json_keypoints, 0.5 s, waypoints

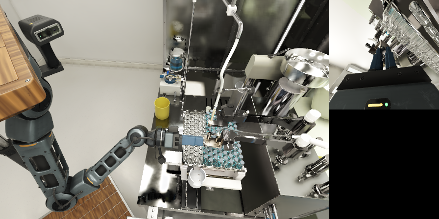R 698 -323 1136, 71 -70 1, 47 47 -75, 13. Camera 399 -500 1686, 41 51 -76, 78 -62 0
{"arm": {"points": [613.0, -239.1, 1135.3, 690.5, -331.2, 1148.6, 706.2, -315.6, 1123.8]}}

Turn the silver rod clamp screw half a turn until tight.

{"arm": {"points": [612.4, -239.0, 1132.7, 690.7, -330.4, 1129.4, 704.3, -316.7, 1134.6]}}
